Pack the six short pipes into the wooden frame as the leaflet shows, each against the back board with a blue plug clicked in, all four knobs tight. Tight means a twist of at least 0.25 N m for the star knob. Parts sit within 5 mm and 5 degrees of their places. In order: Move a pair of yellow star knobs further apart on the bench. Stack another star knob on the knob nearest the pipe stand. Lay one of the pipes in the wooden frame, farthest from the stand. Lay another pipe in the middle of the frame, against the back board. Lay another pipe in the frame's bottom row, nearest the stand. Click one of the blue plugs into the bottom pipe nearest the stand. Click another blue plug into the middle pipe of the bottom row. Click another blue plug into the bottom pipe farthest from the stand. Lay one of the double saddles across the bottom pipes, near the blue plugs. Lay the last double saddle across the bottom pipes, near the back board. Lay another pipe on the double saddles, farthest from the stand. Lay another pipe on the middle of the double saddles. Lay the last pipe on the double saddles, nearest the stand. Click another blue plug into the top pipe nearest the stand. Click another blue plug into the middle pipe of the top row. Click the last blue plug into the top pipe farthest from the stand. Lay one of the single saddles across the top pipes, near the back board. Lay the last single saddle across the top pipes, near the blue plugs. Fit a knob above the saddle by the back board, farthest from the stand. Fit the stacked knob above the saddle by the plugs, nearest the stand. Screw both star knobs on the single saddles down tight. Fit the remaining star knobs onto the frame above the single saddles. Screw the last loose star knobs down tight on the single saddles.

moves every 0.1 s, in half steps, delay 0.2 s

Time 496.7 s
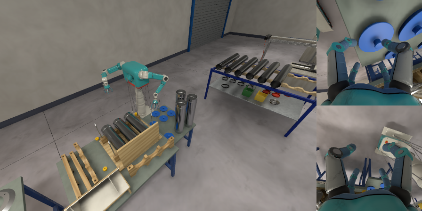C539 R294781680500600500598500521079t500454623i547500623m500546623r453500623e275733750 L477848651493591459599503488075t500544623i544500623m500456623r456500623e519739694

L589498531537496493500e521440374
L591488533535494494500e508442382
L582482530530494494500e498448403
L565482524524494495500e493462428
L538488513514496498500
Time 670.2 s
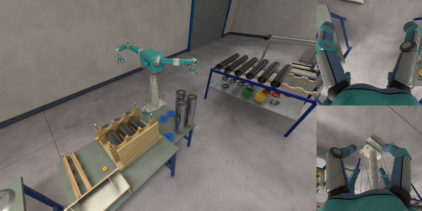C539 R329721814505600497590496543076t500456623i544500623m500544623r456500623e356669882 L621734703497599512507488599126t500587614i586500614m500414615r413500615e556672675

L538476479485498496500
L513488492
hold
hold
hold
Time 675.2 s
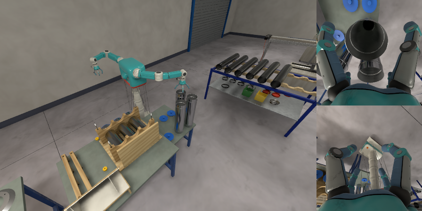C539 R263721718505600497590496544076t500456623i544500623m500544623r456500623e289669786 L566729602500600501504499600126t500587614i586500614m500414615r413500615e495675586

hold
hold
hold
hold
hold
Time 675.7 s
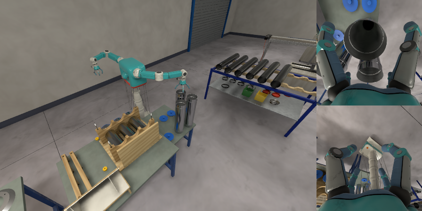C539 R263721718505600497590496544076t500456623i544500623m500544623r456500623e290669786 L566729602500600500504500600126t500587614i586500614m500414615r413500615e496675586

B500500500
R500506500e494536501 L500506500e500512500
R502518500e488572499 L502520502e500528500
R500524500e488584498 L500524500e500534500
R498514500e489570495 L498512500e500522500
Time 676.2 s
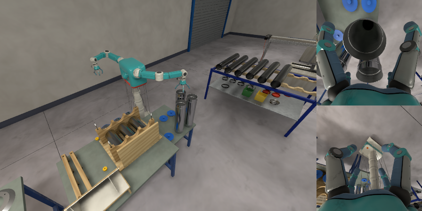C539 R264724718505600497590496544076t500456623i544500623m500544623r456500623e289677786 L567732602500600500504500600126t500587614i586500614m500414615r413500615e496678586

Re494544497
hold
R500498500 L502500500
hold
hold
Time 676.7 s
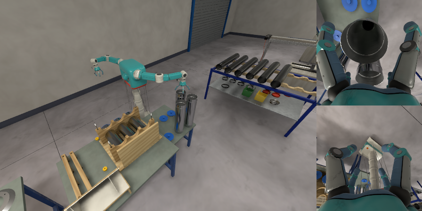C539 R263726718505600497590496544076t500456623i544500623m500544623r456500623e287687785 L566733602500600500504500600126t500587614i586500614m500414615r413500615e496680586

L490514499500502500500
L477536495500504500500
L479548493500504500500
L489550495
L498536498
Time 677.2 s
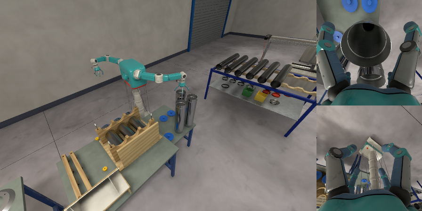C539 R263726718506600497590496544076t500456623i544500623m500544623r456500623e287687785 L563740601500600500506500600126t500587614i586500614m500414615r413500615e493681583

L500516502
hold
hold
hold
hold
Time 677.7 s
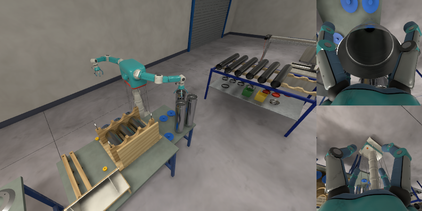C539 R263726718505600497590496544076t500456623i544500623m500544623r456500623e287687785 L563745601500600500506500600126t500587614i586500614m500414615r413500615e493682583

Lt500494504i495500504m500507505r507500505
Lt500487508i488500508m500514508r514500508
Li488500508m500514508r515500508
Lt500489505i486500506m500514505r515500505
Lt500492502i486500503m500512502r503500501
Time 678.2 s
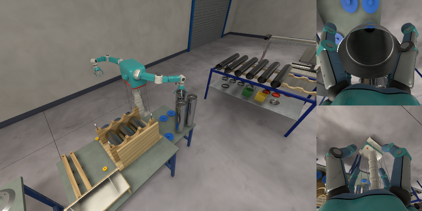C539 R263726718505600497590496544076t500456623i544500623m500544623r456500623e287687785 L563745601500600500506500600126t500576621i578500620m500424621r424500621e493682583

Lt500497500m500499499r497500499
Lt500496502i486500505m500517505r521500506
Lt500485504i471500506m500535505r544500505
Lt500474505i458500504m499551502r557500502
Li456500502m499547501r551500501
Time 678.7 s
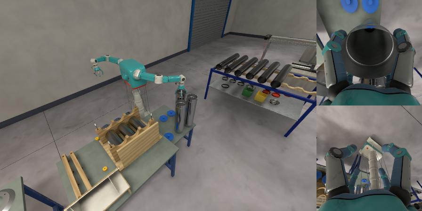C539 R263726718506600497590496544076t500456623i544500623m500544623r456500623e287687785 L563745601500600500506500600126t500571623i568500623m500431623r428500623e493682583

Lm499546501r549500501
Lm498546501
Li458501502m498546501
Li458501502m498546501r549501501
Li458501502m498546501r549501501
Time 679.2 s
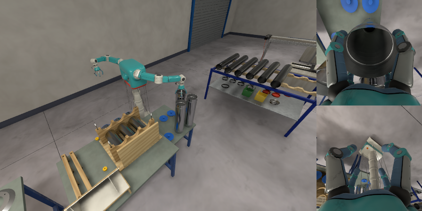C539 R263726718506600497590496544076t500456623i544500623m500544623r456500623e287687785 L563745601500600500506500600123t500570623i567500624m500433624r431500623e493682583

Li458501502m498546501r549501501
Li458501502m498546501r549501501
Li458501502m497546501r549501501
Lt499475504i458501502m497546501r549501501
L500494500t499475504i458502502m497546501r549502501
L500472502t499475504i458502502m497546501r549502501
L499446504t499476504i459502502m497546501r549502501
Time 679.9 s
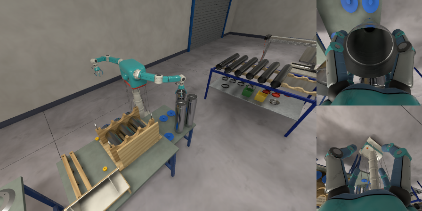C539 R263726718505600497590496544076t500456623i544500623m500544623r456500623e287687785 L563745601500600500506500600122t500569623i567500624m500434624r431500623e493682583

L493422511t499476504i459502502m496546501r549502501
L485408524t499475504i459502502m496546501r549502501
L473412546500498500500t499475504i459502502m496546501r549502501
L463426559t499475504i459502502m496546500r549502500
L461442561500496500500t499475504i459503502m496546501r550502501
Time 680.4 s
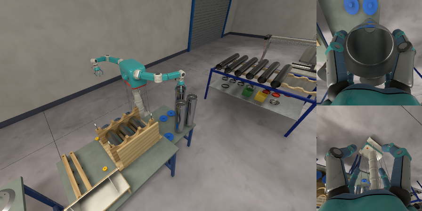C539 R263725718505600497590496544076t500456623i544500623m500544623r456500623e287687785 L559727607500600500505500600122t500569623i567500624m500434624r431500623e492676581

L468454548t499475504i459503502m495545500r549503500
L481474527t499476504i459503502m495545500r549503500
L493488509t499476504i459503502m495545500r549503500
Lt499475504i459503502m495545500r549503500
Lt499475504i460503503m495545501r549503501
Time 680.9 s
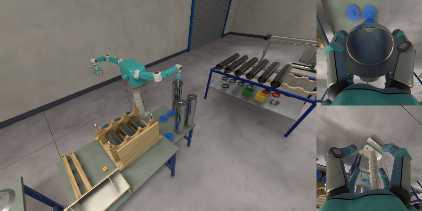C539 R263726718505600497590496544076t500456623i544500623m500544623r456500623e287687785 L553719617500600500504500600122t500569623i567500624m500434624r432500623e490673581

Lt499475504i460503503m495545501r550503501
Lt499475504i460503503m495545501r550503501
Lt499475504i460503502m495545501r550503500
L498492502t499475504i460503502m495545501r550503500
Lt499475504i461503503m495545501r550503500
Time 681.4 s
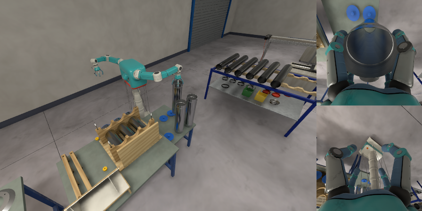C539 R263726718505600497590496544076t500456623i544500623m500544623r456500623e287687785 L553719617500600500504500600122t500569623i567500624m500434624r432500623e490673581

Lt499475504i461504503m495544501r550503500
Lt499475504i461504503m495544501r550503500
Lt499475504i461504503m494544501r550504500
Lt499475504i461504503m494544501r550504500 B505500500
Lt499475504i462504503m494544501r550504500 B517500499
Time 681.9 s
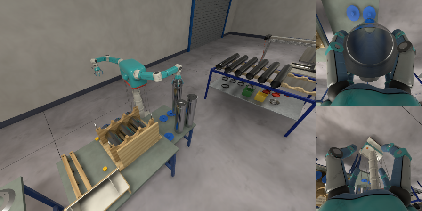C539 R263726718505600497590496544076t500456623i544500623m500544623r456500623e287687785 L553718617500600500504500600122t500569623i567500624m500434624r432500623e490673581

Lt499475504i462504503m494544501r550504500 B532500498
Lt499474504i462504503m494544501r550504500 B543500498
Lt499474504i462504503m494544501r550504500 B548500498
Lt499474504i462504503m494544501r550504500 B548500498
Lt499474504i462504503m494544501r550504500 B542500498
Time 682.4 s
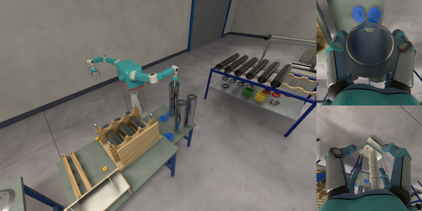C539 R245726707506600497590496543076t500456623i544500623m500544623r456500623e272687776 L533718603500600500505500600122t500569623i567500624m500434624r432500623e474673570

Lt499474504i463504503m494544501r550504500 B530500498
Lt499474504i463504503m494543501r550504500 B515500499
Lt499474504i463504503m494543501r550504500
Lt498474504i463505503m494543501r550504500
Lt498474504i463505503m493543501r550504500
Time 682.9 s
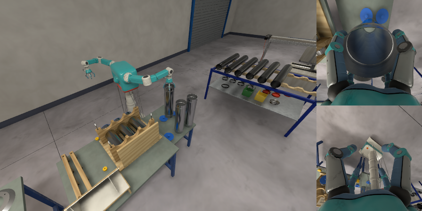C539 R237726702506600497590496543076t500456623i544500623m500544623r456500623e262687769 L525718597500600500505500600122t500569623i567500624m500434624r432500623e463673562

Lt498474504i464505503m493543501r550504500
Lt498474504i464505503m493543501r550505500
Lt498474504i464505503m493543501r550505500
Lt498474504i464505503m493543501r550505500
Lt498474504i464505503m493543501r550505500
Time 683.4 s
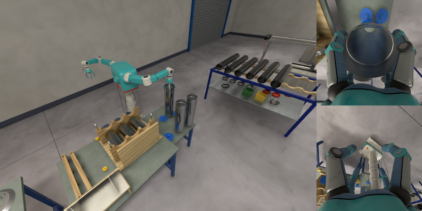C539 R237726702505600497590496543076t500456623i544500623m500544623r456500623e262687769 L525718597500600500505500600122t500569623i567500624m500434624r432500623e463673562

Lt498474504i465505503m493542501r550505500
L496490499t498474504i465505503m493542501r550505500
L480482484502504500500t498474504i465505503m493542501r550505500
L459472465506508497500t498474504i465505503m493542501r550505500
L439462449507512495500t498474504i465505503m493542501r550505500
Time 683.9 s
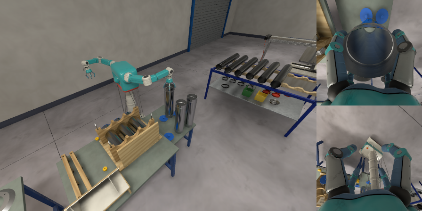C539 R238725702505600497590496543076t500456623i544500623m500544623r456500623e262687769 L524718596500600501506499600122t500569623i567500624m500434624r432500623e461672560

L428454442507514495500t498474504i465505503m493542501r550505500
L422452443508516497500t498474504i465506503m493542501r550505500
L421452445508516497500t498474504i466506503m492542501r550505500
L419454448507516495500t498474504i466506503m492542501r550505500
L417454450507518493500t498474504i466506503m492542501r550505500
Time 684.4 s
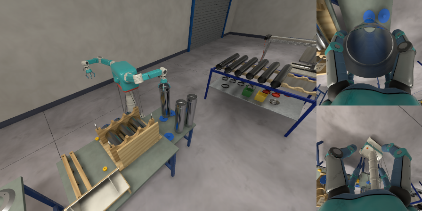C539 R237726702505600497590496543076t500456623i544500623m500544623r456500623e262687769 L502707580506600507520492598122t500569623i567500624m500434624r432500623e436656547

L417454452507518493500t498474504i466506504m492542502r550505500
L416454454507518493500t498473504i466506504m492541502r550505500
L414456458507518493500t498473504i466506504m492541502r550506500
L414456460507520493500t498474504i466506504m492541502r550506500
L412456460505520493500t498474504i466506504m492541502r550506500
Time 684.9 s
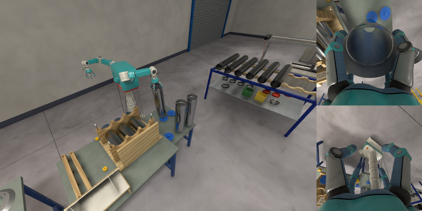C539 R237726702505600497590496543076t500456623i544500623m500544623r456500623e262687769 L479696567514598512536484592122t500569623i567500624m500433624r432500623e405649542

L411456463505520491500t498473504i466506504m492541502r550506500
L411456467505522491500t498473504i467506504m492541502r550506500
L411456469505522491500t498473504i467506504m492541502r550506500
L409456469503522490500t498473504i467506504m492541502r550506500e399530529
L408456471503522490500t498473504i467506504m492541502r550506500
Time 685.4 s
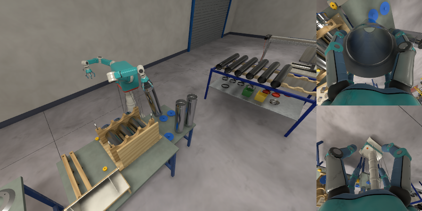C539 R237726702505600497590496543076t500456623i544500623m500544623r456500623e262687769 L454686557524596511553478582122t500569623i567500624m500433624r432500623e374651546

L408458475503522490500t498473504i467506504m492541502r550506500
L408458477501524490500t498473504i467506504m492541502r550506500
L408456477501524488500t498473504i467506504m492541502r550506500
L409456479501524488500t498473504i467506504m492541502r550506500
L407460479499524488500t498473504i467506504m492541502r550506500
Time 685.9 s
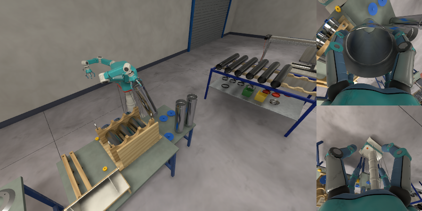C539 R237726702505600497590496543076t500456623i544500623m500544623r456500623e262687769 L428676549534594505568472568122t500569623i567500624m500433624r432500623e350659559

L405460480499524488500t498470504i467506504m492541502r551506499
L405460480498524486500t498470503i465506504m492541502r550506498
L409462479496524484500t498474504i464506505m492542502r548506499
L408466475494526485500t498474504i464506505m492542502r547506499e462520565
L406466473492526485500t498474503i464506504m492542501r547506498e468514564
